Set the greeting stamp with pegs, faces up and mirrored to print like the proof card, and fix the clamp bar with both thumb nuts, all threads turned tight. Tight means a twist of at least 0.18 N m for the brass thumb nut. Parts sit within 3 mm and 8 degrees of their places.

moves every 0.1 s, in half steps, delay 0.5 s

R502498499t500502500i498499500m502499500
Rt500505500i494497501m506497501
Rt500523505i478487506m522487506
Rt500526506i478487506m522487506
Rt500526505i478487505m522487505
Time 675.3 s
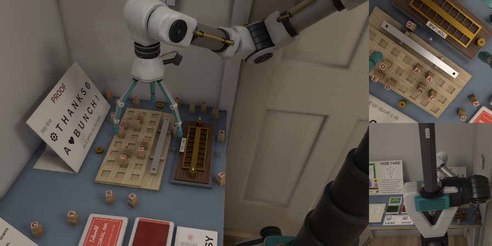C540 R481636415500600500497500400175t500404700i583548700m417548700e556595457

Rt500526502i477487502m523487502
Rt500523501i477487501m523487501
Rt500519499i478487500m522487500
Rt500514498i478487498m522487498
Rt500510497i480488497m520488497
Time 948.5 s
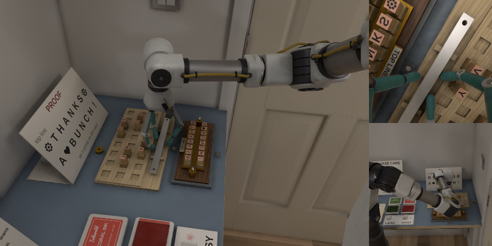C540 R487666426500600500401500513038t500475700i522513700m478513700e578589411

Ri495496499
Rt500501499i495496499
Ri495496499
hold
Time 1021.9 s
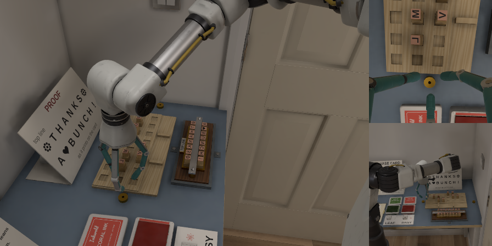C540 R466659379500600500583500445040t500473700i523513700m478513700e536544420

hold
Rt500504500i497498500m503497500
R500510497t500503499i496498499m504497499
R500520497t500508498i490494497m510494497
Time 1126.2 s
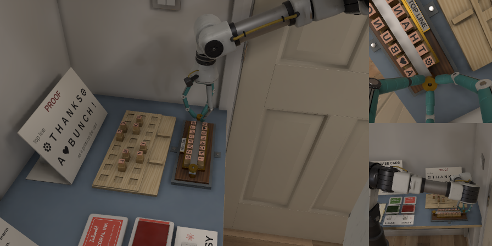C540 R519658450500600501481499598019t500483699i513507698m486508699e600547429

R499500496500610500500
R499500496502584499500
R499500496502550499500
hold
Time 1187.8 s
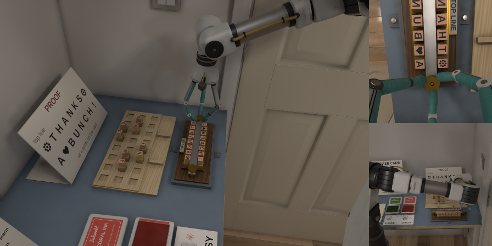C540 R520659450500600499426500567019t500487699i518507699m489511699e601548428

R496496498500526500500
R496496498500524500500t501517494i466495488m520483490
R496496498500516500500
Rt501517494i465497488
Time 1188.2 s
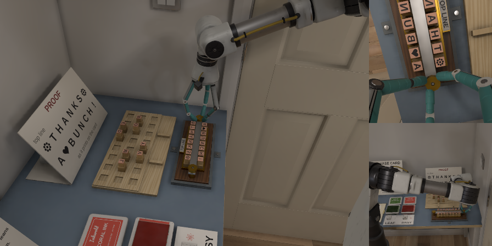C540 R520659450500600499435500576018t500488699i519506699m488506698e601548428

hold
Rt501517494i464499488m519481490
hold
R496496498501500502500t501513496i475493492m515486493
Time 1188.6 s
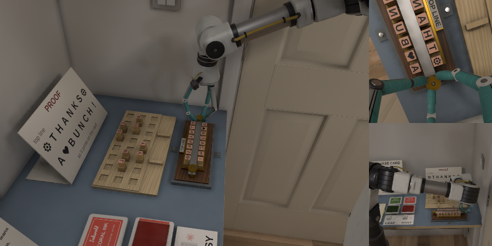C540 R520659450500600499447500585018t500488698i520505699m490508698e601547428

R496496498501484502500t500504499i490500498m505495498
R496494498501466502500t500499500i501500500m499500500
R496494498500450500500i501501500m499501500
R496492498500446500500t500499500i501501500m499501500
R497488497500454500500t500498500i502501500m499502500
R499482498500466500500t500493500i504503500m496503500
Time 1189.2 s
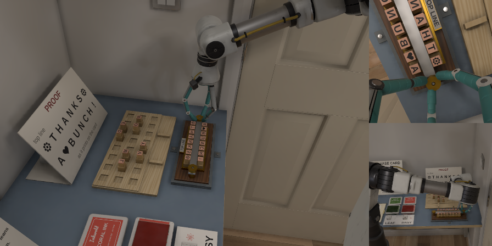C540 R520659450500600499447500585018t500488699i520505699m490509698e601547428

R500474497500480500500t500491500i502504500m494503500
R502470499i499504500m494502500
R503468497t500497500i497502499m496500500
R502468496
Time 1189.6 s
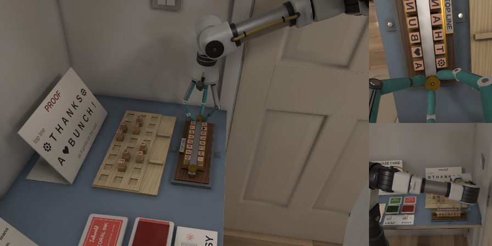C540 R520659450500600499424500565024t500485699i522507700m486510699e601547429

R500476497i498501500
hold
hold
hold
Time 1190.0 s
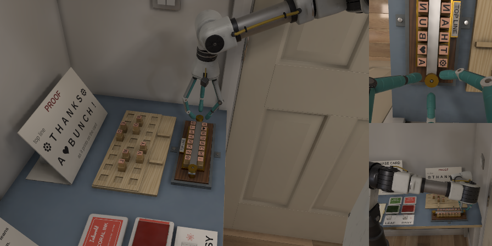C540 R520654450500600499418500558036t500476699i523511700m480513699e602546429

hold
R499506496503486500500i498499499m501500500
R499516496503470500500t500506499i491495498m508496498
R499526496503460500500t500501500i499499500m501499500
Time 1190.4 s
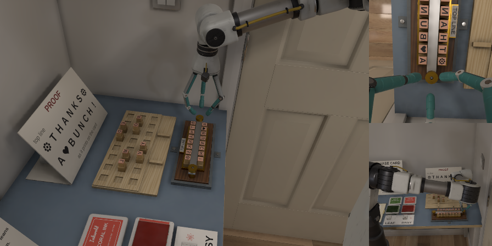C540 R519651450500600499418500558035t500476699i521512700m479512699e603545429

R497530497500460500500t500504499i495497499m505497499
R499528496500472500500t500499501i504502501m497501501
R499522496m498501501
R502512496
Rt500499500
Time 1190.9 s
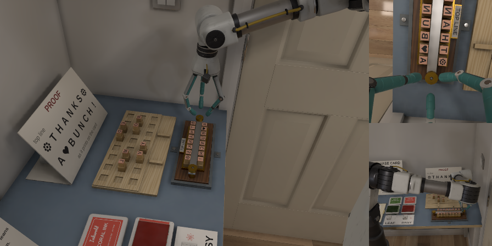C540 R519653450500600500413500549027t500479699i516509698m483510698e602546429

hold
hold
hold
Rt500504500i496498500m504498500
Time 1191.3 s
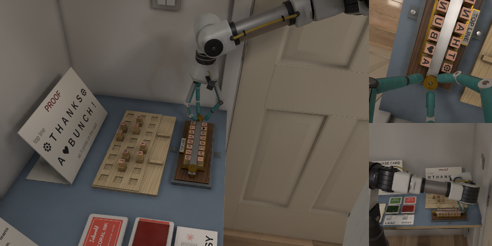C540 R519659450500600500406500535030t500479699i518511699m482511699e601548429

R502496499
Rt500504500i496498500m504498500
Rt500504500i500500501m504498500
Rt500504500i501500500m504497500
Rt500505500m500499500
Rt500506498i489494496m509495497
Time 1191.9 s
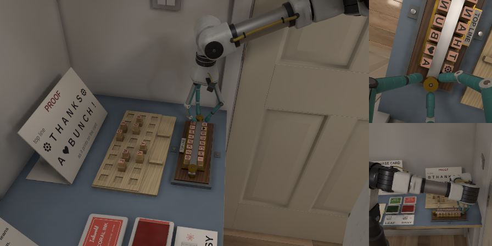C540 R519659450500600500406500535030t500479699i518511699m482511699e601548428

Rt500513495i479488493m519489492
Rt500520491i472484488m527484487
Rt500516494i478486491m522487490
Rt500513495i483488493m518489492
hold
R500496497500504500500t500513496
R500496497500512500500
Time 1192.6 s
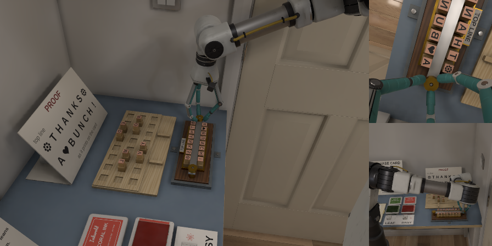C540 R519659450500600500406500535020t500485699i515510699m486508699e601548428

R500496497500520500500e494496502
R500496497500524500500
R500496497502524499500
R502496496500524500500m516488493
R502496496500524500500
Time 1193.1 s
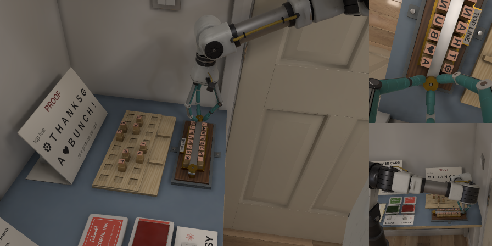C540 R519659450499600500407500536020t500485699i515509699m487508699e601548428

R502496496500526500500t500514495i479491492m516485492
R500496497500526500500t500516494i476490491m518483491
R500496494500524500500t500518493i473489489m519481490
R500496494500524500500t500519493i472489489m519479489
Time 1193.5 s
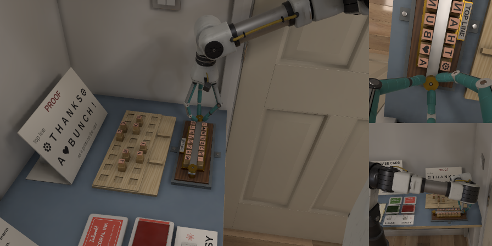C540 R519659450500600500413500549020t500484699i516507699m488509699e600547429

R500496494502524499500i471490489
R499496496502526499500m518477489
R499496496500526500500i470492488m517476489
R499496496500526500500m516474489
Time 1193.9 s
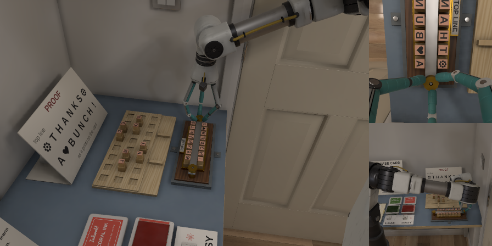C540 R519659450500600500422500563019t500485698i517506699m490510699e600547429

R499496496500526500500i469494488m515473489
R499496496500526500500i469495489m514472489
R499496496501526502500
R499496496501522502500i469497489m515472489
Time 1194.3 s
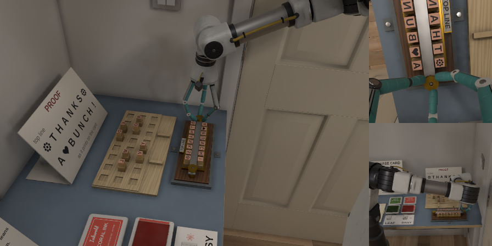C540 R519659450500600500432500573019t500485698i517505699m491511698e600548429

Ri468496488m521485490
Rt500516495i472491489m519505496
Ri476489490m519505496
hold
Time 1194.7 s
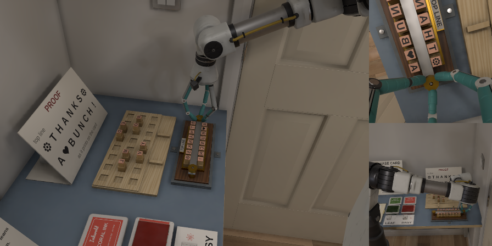C540 R519659450500600500442500582018t500485698i517505699m486504698e600548429

Rt500514495i476488489
R506496510
R505498506
R505498503
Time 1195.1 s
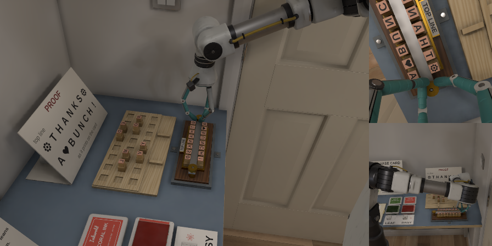C540 R518659448500600500448500586010t500492696i509508698m493488693e600548428

R503498500
R502498499m520504494
hold
Ri478487489
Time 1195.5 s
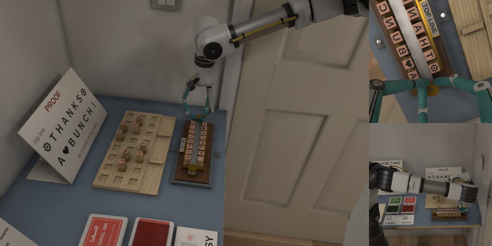C540 R518659448500600500448500586009t500492697i509508698m493488694e600548428

hold
hold
Rt500506498i489493495m510500497
Rt500499500i500500501m500500501
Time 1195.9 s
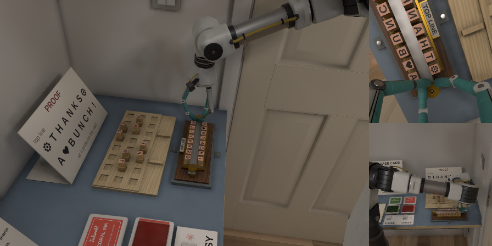C540 R518659447500600500449500586008t500494696i507509698m493489694e600548428

Ri501500500m499501500
Rt500499500i501501500m499502500
Rt500499500i501501499m499503500
Rt500498499i502502499m499503500
Rt500489501i509504500m491511503
Rt500488502i510503501m490516504
Rt500489503i508501501m489518505
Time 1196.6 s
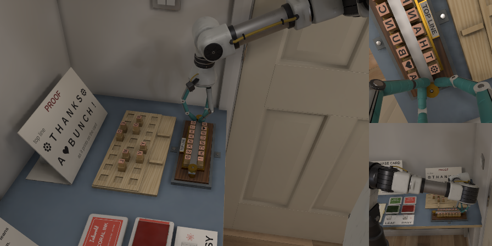C540 R518659447500600500449500586011t500492697i509509699m491488695e600548428

R502498496t500488503m490520505
Rt500486504m489522506
Rt500484504m490524506
Rt500484504m494520503
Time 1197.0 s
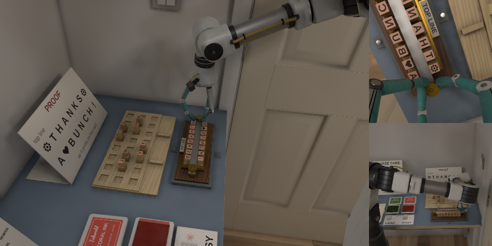C540 R518659448500600500449499586019t500487696i515512698m486491695e600548428

Rt500485503i501499500m503504499
Rt500486503m506496498
Rt500485503m506493498
R505506490499488498500t500485503m504494499
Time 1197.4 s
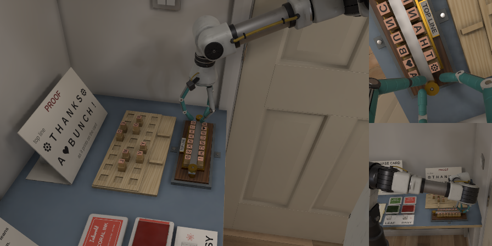C540 R518658448500600501449499586028t500484697i520512699m478502698e601548428

R506506492499470498500t500484503m502497500
R507506496500444500500
R510506499500420500500t500484503
R515506503502410499500t500484503e501492502
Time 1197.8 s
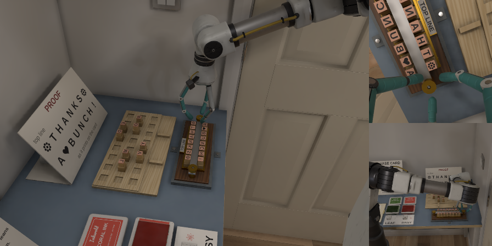C540 R518658449499600501449499586037t500480699i520512699m476518700e600548429

R508502501500418500500t500490502
R503496503500442500500t500506499
R500496500500470500500t500512498
Rt500512498
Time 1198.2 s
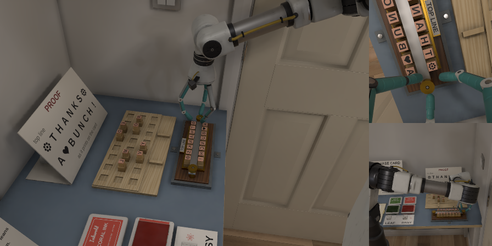C540 R517658449499600500432499573036t500475699i521512699m479512699e600548428

hold
hold
Ri500500501
Rt500506499i497498500m504498500
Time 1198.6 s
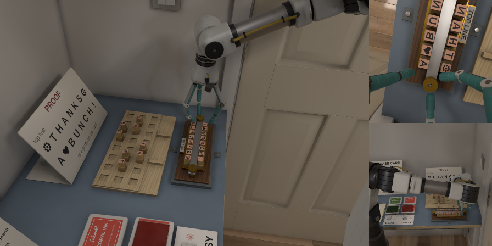C540 R519659450500600500408500539043t500464702i521512699m479512699e600547429

R503498497i496498500
Rt500505500i496497500m504498500
Rt500504500i496498500m504498500
R500496497500504500500t500504500i496498500m504498500
R500496497500512500500t500505500i496498500m504498500
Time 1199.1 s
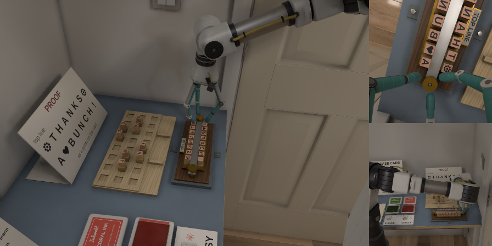C540 R519659450500600500406500535035t500475700i520512699m479512699e600547429

R500496497500520500500t500503499i495497498m504497498
R500498497500522500500t500511496i486492494m514491494
R500498497500524500500t500518493i476487490m523486490
R500496497502524499500t500520492i473486488m525484488
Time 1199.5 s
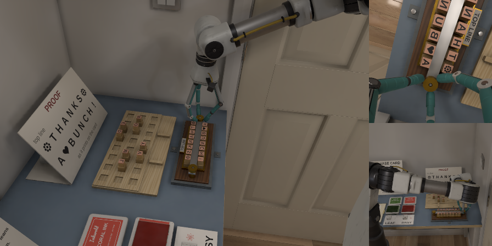C540 R519659450500600500406500535024t500482699i516509700m484509699e600547429

R500496497503524500500i473487489m524484489
R500496497501524502500t500518493m523483489
R500496497500524500500i472489488m522482489
R500496497500524500500i471490488m521481489
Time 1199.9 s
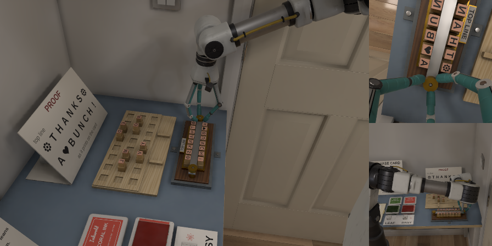C540 R519659450500600500411500545020t500484699i515508699m486509699e600547429

R500496497500524500500
R500496497500524500500i470493489m519479490
R500496497500524500500
R500496497500524500500i470492488m518478489
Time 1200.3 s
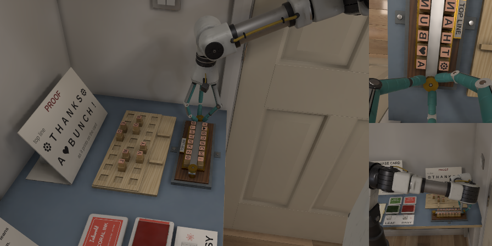C540 R519659450500600500417499556019t500485698i516506699m488510699e601547429

R499496496500524500500i470493488m517477489
R499496496500524500500m516476490
R499496496502520499500i469494488m515475490
Rm514474490
